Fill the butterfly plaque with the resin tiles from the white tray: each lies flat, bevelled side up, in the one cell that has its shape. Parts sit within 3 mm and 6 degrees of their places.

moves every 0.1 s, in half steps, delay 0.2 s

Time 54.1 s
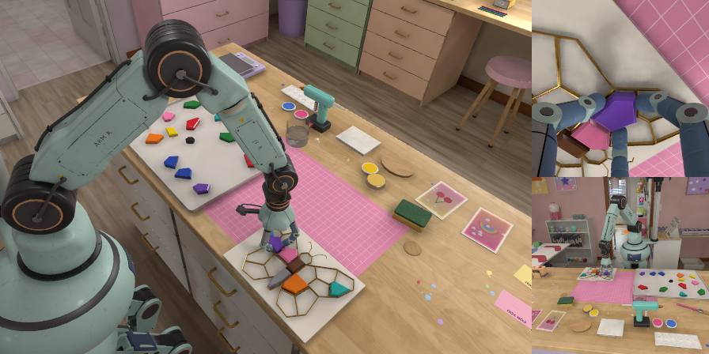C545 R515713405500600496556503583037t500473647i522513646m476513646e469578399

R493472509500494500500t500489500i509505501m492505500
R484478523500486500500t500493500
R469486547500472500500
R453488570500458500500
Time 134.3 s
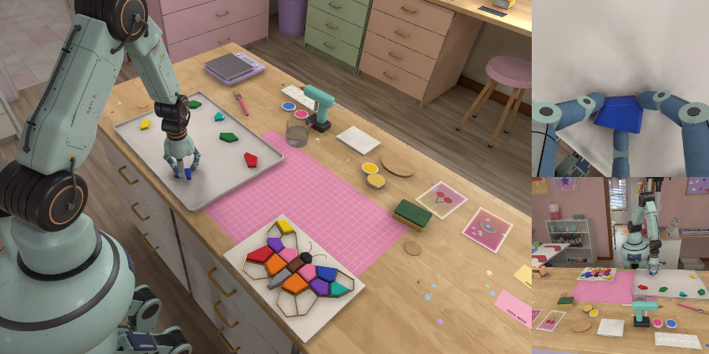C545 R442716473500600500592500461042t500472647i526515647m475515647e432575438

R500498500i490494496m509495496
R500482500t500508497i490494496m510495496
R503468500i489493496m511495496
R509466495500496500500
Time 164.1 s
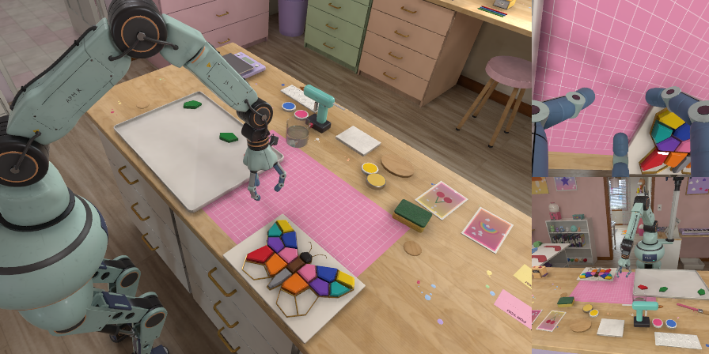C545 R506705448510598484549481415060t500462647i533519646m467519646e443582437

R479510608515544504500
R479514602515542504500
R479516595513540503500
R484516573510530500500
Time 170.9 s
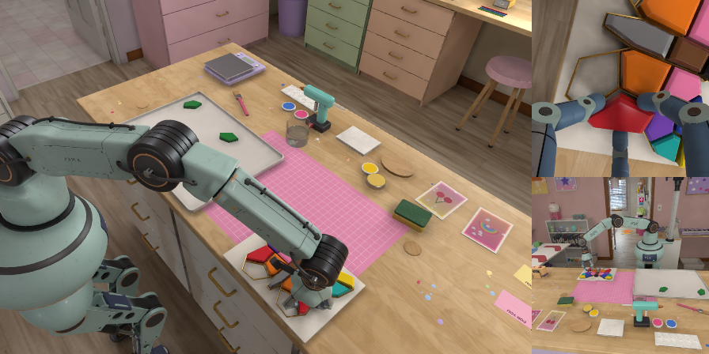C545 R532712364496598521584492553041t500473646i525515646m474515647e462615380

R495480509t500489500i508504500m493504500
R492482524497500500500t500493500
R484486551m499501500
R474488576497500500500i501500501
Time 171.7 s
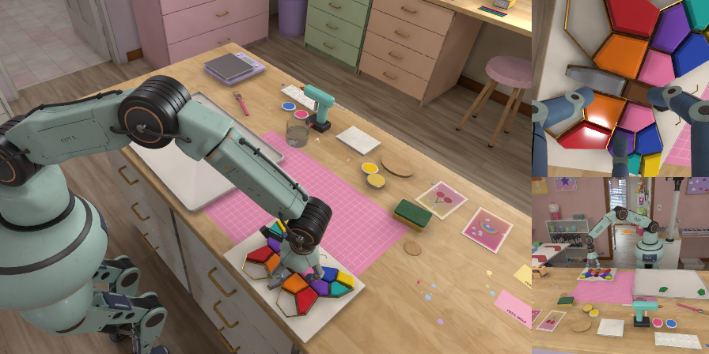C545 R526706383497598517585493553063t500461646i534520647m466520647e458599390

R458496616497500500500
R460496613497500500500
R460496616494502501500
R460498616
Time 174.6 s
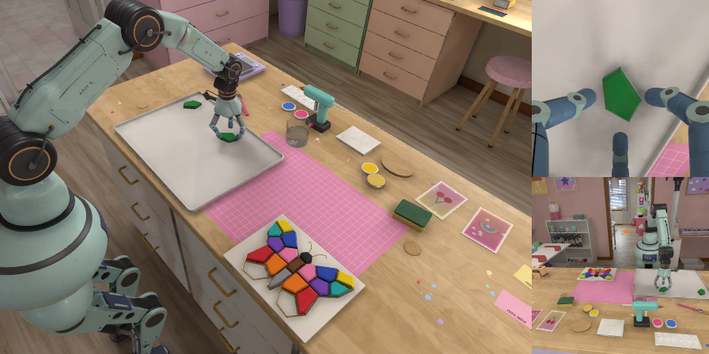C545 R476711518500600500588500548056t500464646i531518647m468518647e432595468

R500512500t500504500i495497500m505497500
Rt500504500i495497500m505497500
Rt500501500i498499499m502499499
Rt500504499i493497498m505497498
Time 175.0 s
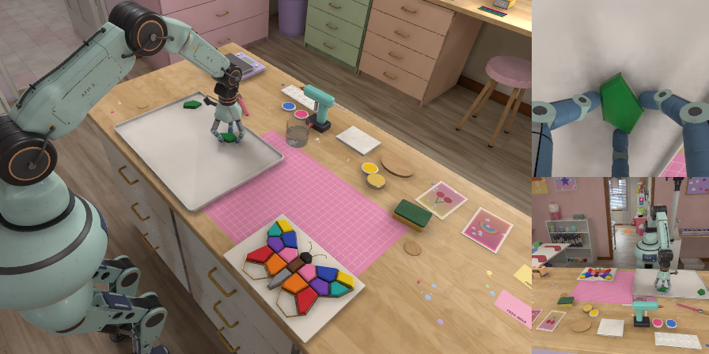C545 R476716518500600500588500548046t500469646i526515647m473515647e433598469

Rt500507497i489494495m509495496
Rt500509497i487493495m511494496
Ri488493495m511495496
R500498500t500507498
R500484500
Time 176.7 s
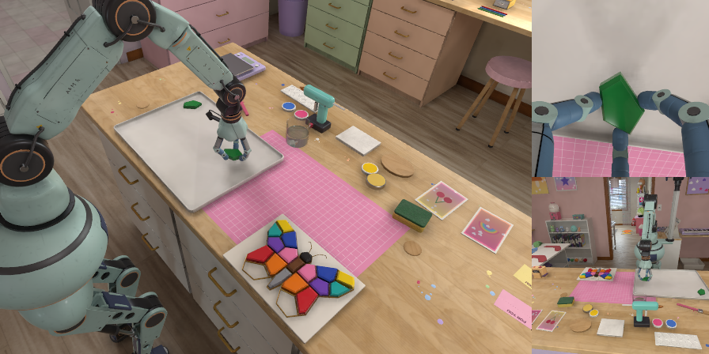C545 R484706481503600506591495542042t500471646i526514647m475514646e435578447

R523496379502506497500
R522496378502506497500
R520500379504506498500
R522500378504506498500
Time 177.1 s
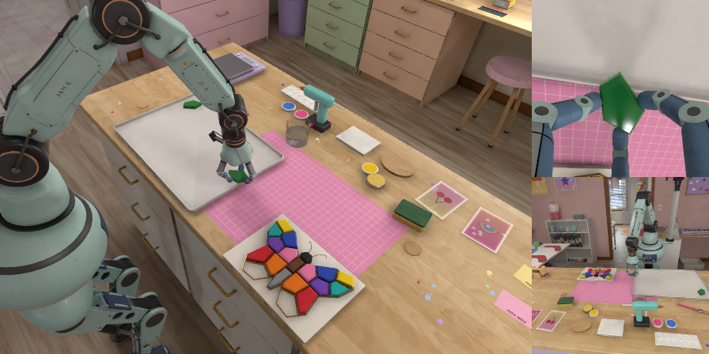C545 R489705455505599509592492537042t500471646i526514647m476514646e437573433

R523502376502506497500
R520504379502506497500
R519504381502508497500
R522506380502508497500
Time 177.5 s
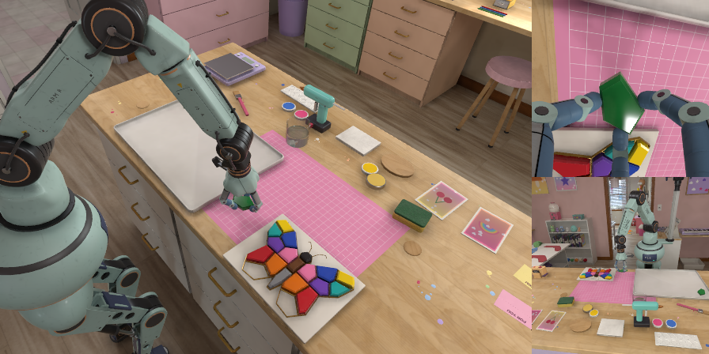C545 R494705428507599513594489533042t500471646i526514647m476514646e440572419

R523508379502506497500
R521508385502506497500
R517508394502506497500
R514508417502504497500
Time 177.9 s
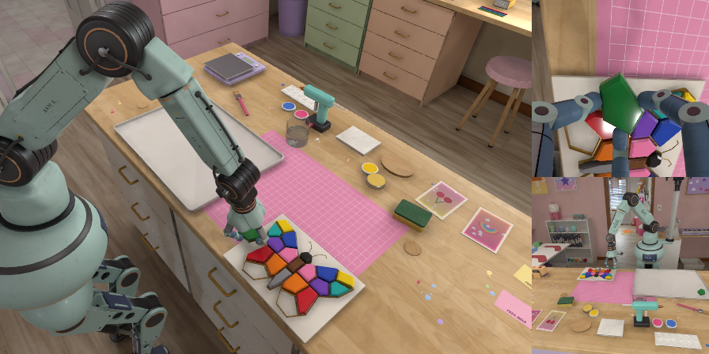C545 R499706402510598516595486528042t500471646i526514647m476514646e444575405

R511508443501502498500
R505504471
R501502493
R500500500
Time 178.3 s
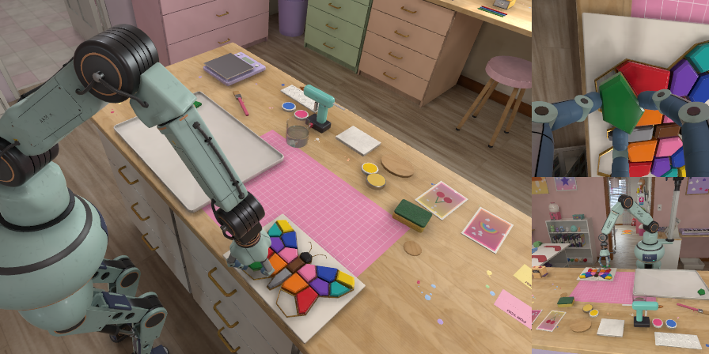C545 R503708383512598518596484524042t500471646i526514647m476514646e446579394

hold
R500502500
R502512501505500504500
R503520502508498506500
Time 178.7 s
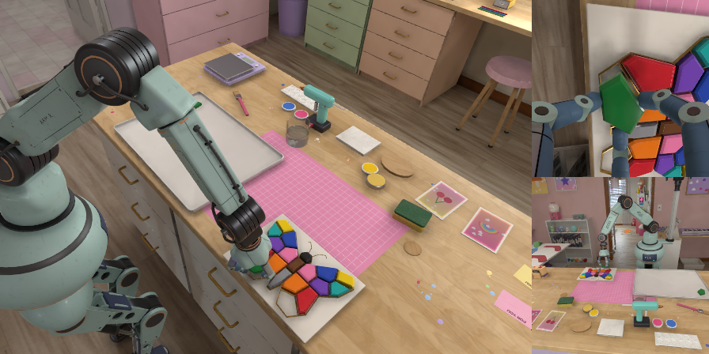C545 R503708382512598517596484524042t500471646i526514647m476514646e446579393

R503522502505498506500
R502518501
hold
R498502499
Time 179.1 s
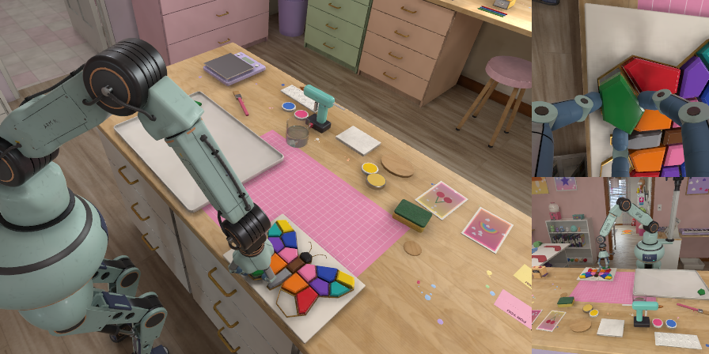C545 R503712383508597521596487525042t500471646i526514647m476514646e449583392

hold
R500500500
Rt500505499i491495497m508498498
Rt500502499i497498499m503499499
R500502500t500499500i501501500m499500500
Rt500497500i503502500m497502500
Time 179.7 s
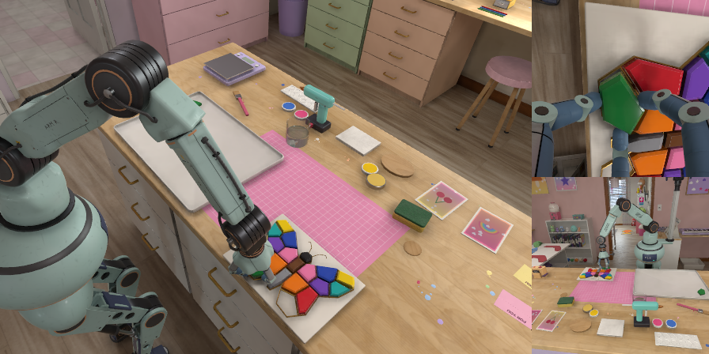C545 R503713383508597521596487525042t500471646i526514647m475514646e450584391

R500498500t500495500i504502500m496503500
R500486500t500490500i508505500m491506500
R499476502t500493500m493504500
R496476512500502500500i504503499
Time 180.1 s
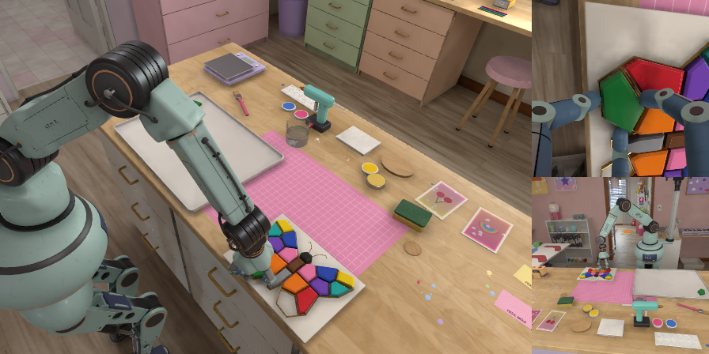C545 R503713383508597521596487525048t500467646i528516647m473516646e450584391

R492480527500504500500
R482488552499506502500
R473492578497510500500
R465492600497512500500
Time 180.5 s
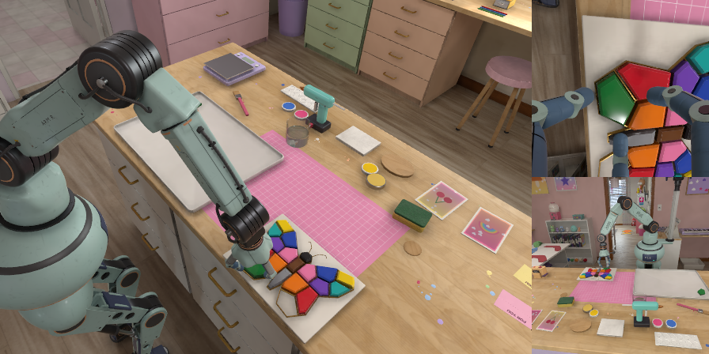C545 R502708385509597521596486523063t500461646i534520646m466520646e447580394

R460492616496514502500
R460494621498514503500
R458494622498514503500
R460496621498514503500
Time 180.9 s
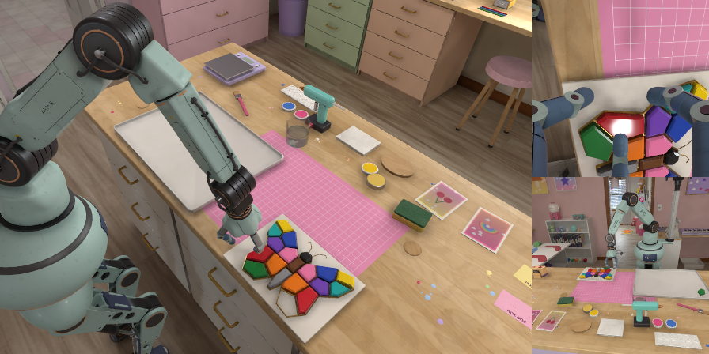C545 R495706406510598517598488515063t500461646i534520646m466520646e442573407

R460496621498514503500
R461496619498514503500
R458496622499514502500
R460498621499514502500
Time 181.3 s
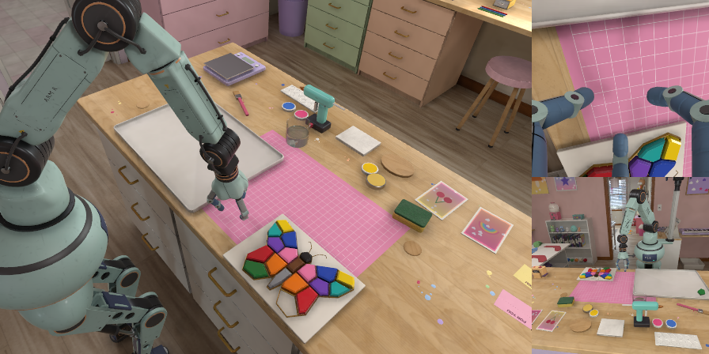C545 R486705432509599513599490505063t500461646i534520646m466520646e437569422

R461498619499514504500
R461500619499516504500
R460500621498516503500
R460500621498514503500
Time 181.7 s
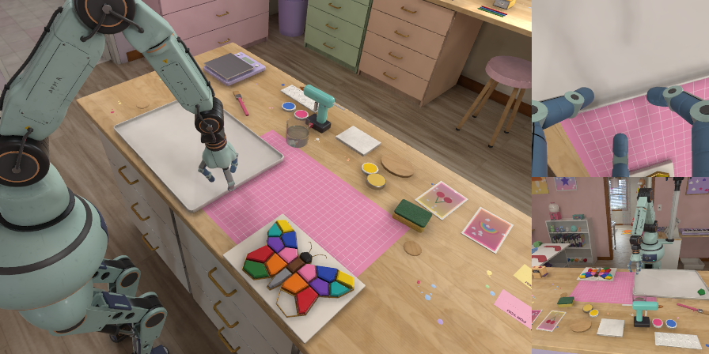C545 R476705458509599510599492494063t500461646i534520646m466520646e430568436

R458502622499516504500
R458504619499516504500
R458504619500514503500
R459504618500514503500
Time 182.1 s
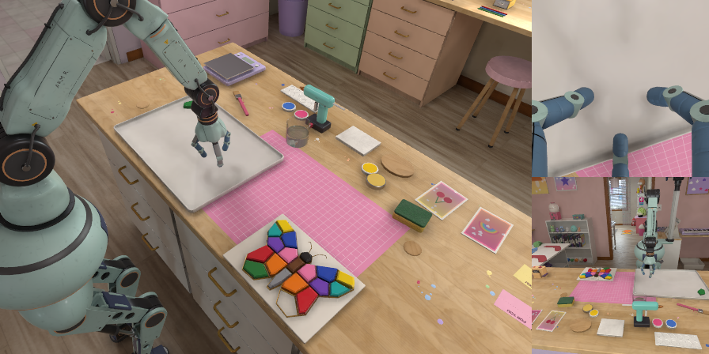C545 R467705484508600506598493483063t500461646i534520646m466520646e425571449

R460504621499516504500
R461506619499514504500
R459506618499514504500
R458506619499514504500
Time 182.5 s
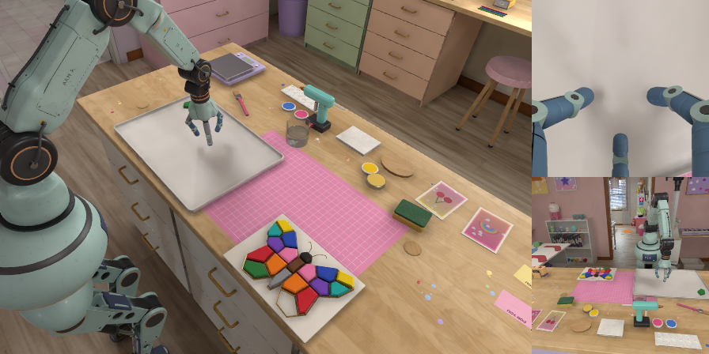C545 R458706511506600504596495472063t500461646i534520646m466520646e421578463

R459508618500514503500
R460510621500514503500
R461510619499514504500
R460510613499514504500
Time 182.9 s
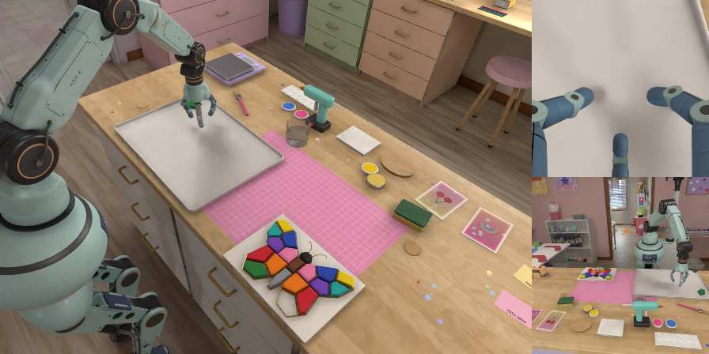C545 R449707537503600501592497462063t500461646i534520646m466520646e416590476

R463510606500512503500
R472508585502510501500
R481508556502508501500
R492504527
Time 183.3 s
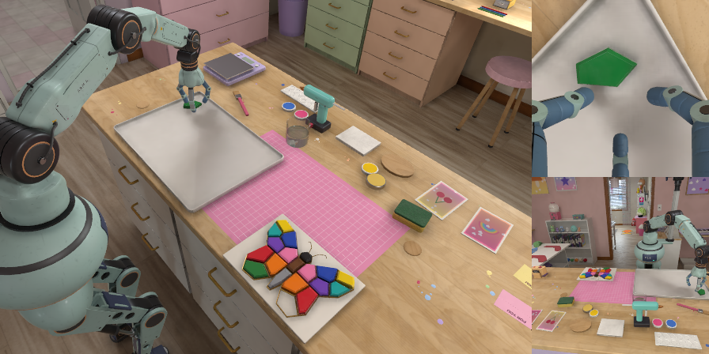C545 R440709561501600499588499453063t500461646i534520646m466520646e412610489

hold
hold
R502500501
hold
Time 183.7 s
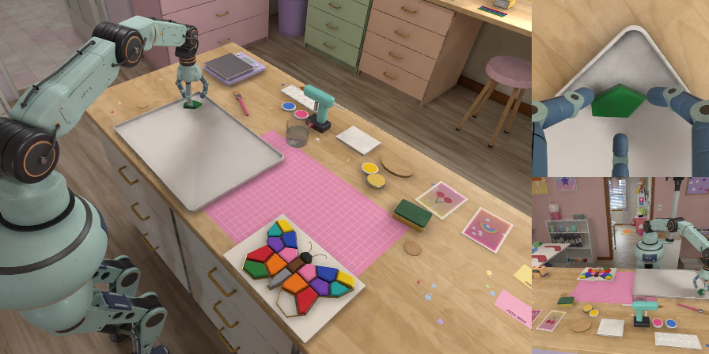C545 R437710569500600499586500449063t500461646i534520646m466520646e410620492

R500500500
R500502500t500504500i496498500m504498500
R500514500
R500526500t500504500m504497500
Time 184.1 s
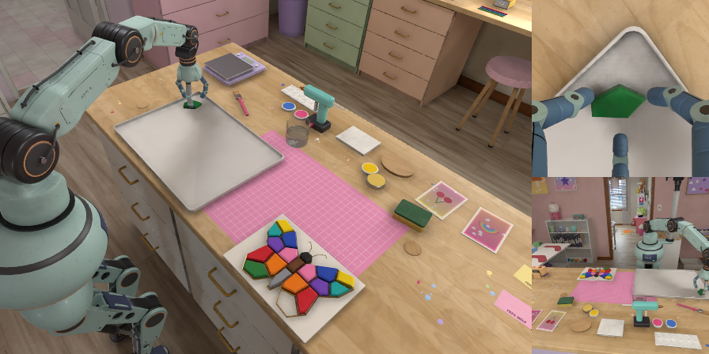C545 R437710569500600500586500449063t500461646i534520646m466520646e410620492

R500526500t500504500i496498500m504497500
R500520500t500504500m504497500
Rt500504500i497498500m504498500
R500504500t500504500i497498500m504498500
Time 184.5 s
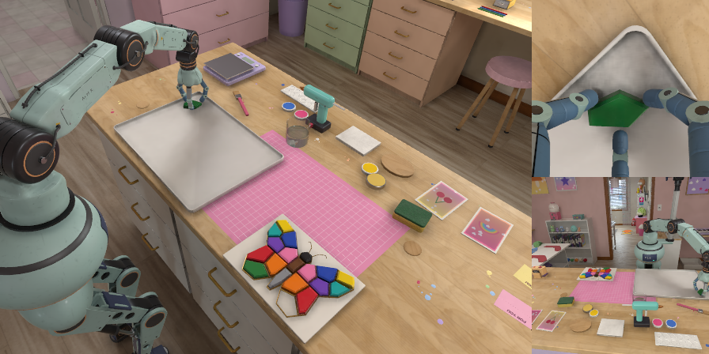C545 R437715569500600500586500449052t500466646i530517646m471517646e410622493

Rt500504500i497498500m504498500
Rt500504500i497498500m504498500
Rt500501500i499500500m502499499
Rt500504499i495497499m506496498
Rt500507498i490495497m510494496
R500498500t500508497i489494496m511493496
R500484500
R501468498
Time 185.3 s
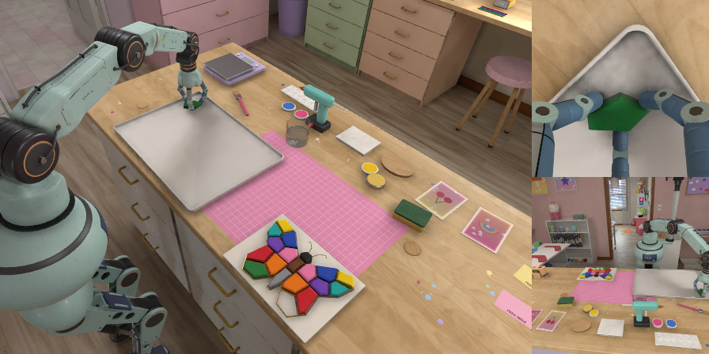C545 R437716569500600500586500449043t500471646i526515646m475515646e410623493

R504466488500496500500i491496497m511494496
R510472475500492500500
R521482450498488499500
R531488425498482499500
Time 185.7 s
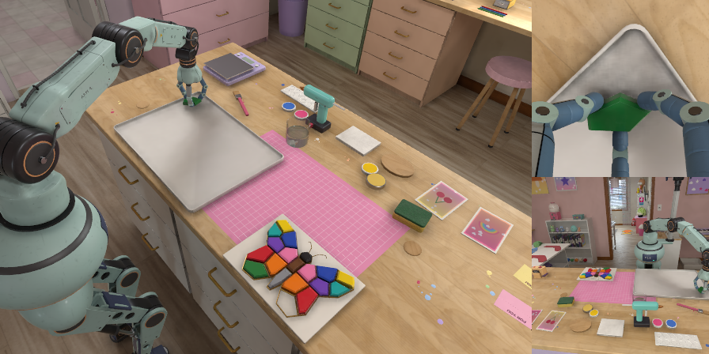C545 R437711568500600500587500451042t500471646i526514646m475514646e410618492

R539490404497478500500
R543492392496474499500
R546492386496472499500
R545492383496472499500
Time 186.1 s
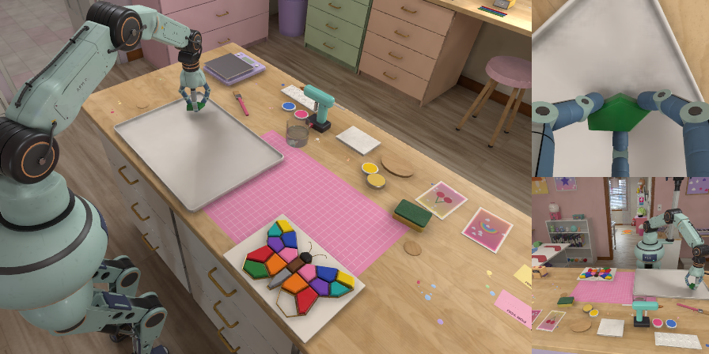C545 R444708553501600499592499462042t500472646i526514646m475515646e414602484

R545492383495472496500
R544494385495472496500
R544494388497474498500
R547494384496474499500i490497497m511493496
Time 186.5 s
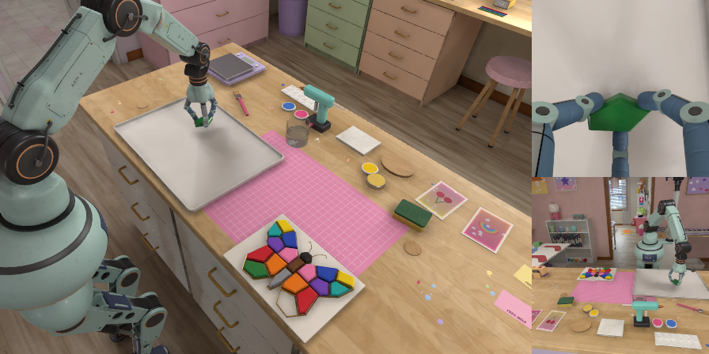C545 R454706527503600497598497483042t500472646i526514646m475515646e419588472

R547496384494472498500
R545496383495472496500
R545496383498472496500
R546496386498472496500
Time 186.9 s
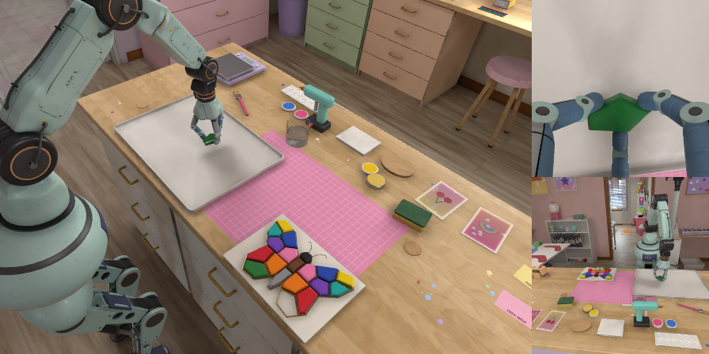C545 R464705502505600496600495504042t500472646i525515646m475514646e424579460

R547498384497472498500
R547498384495472496500
R546498382496472495500
R544498385498474496500
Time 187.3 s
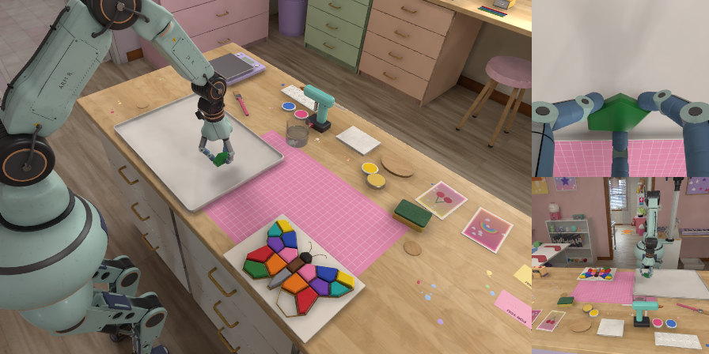C545 R474705477508600497597493525042t500472646i525515646m475514646e428573448

R546500386498474496500
R547500384498472496500
R545500383498472496500
R545502383498472496500
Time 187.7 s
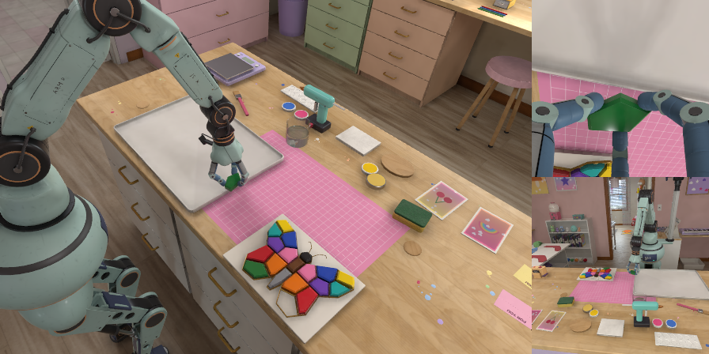C545 R485705451512599498589490544042t500472646i525515646m475514646e433570436

R545502383498472496500
R546502382496472495500
R545504383498472496500
R545504383498470496500
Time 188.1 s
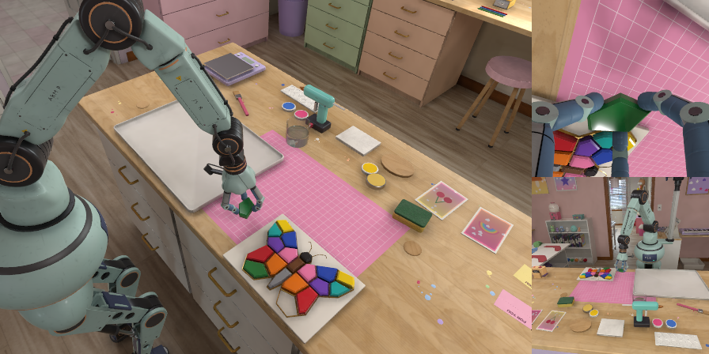C545 R495705426515599501578488562042t500472646i525515646m475514646e439571422

R544504385498472496500
R546504382498472496500
R545506383501472496500
R543506386501472496500
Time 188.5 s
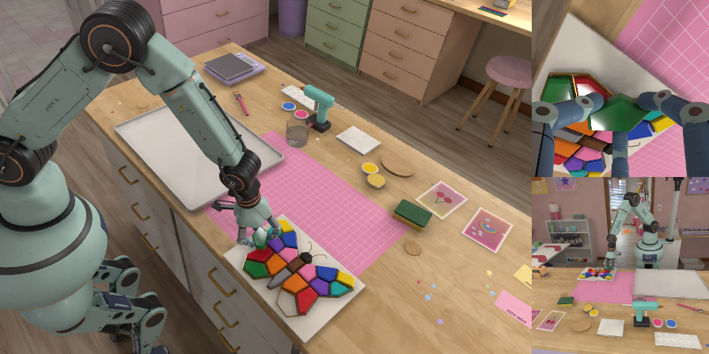C545 R505706401517598504562486577042t500472646i525515646m475514646e444575408

R543506386501472496500
R540508397500476497500
R531508421500482497500
R521506448500488497500
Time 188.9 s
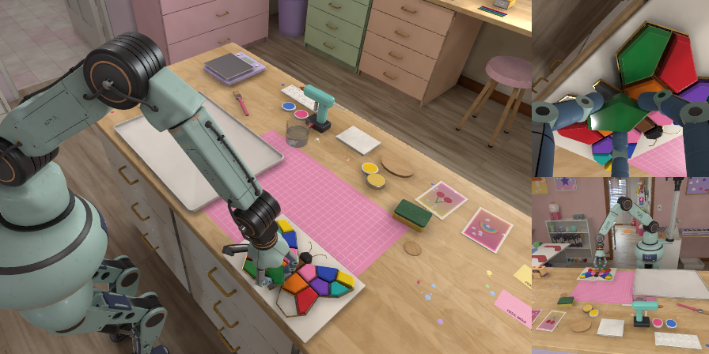C545 R515707376518598509544484588042t500472646i525515646m475514646e449583392

R511502473500494497500
R502500491498498499500
hold
hold
